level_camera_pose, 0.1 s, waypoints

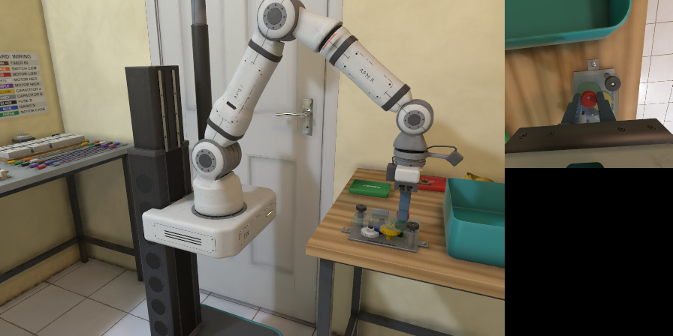R 345 349 757, 0 100 1, -44 0 -90, 27. Base. Camera 1236, -1 29 96, 100 2 0
R586587439500600501456500410027 B500500500

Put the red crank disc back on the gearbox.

R586587439499600501456500410039
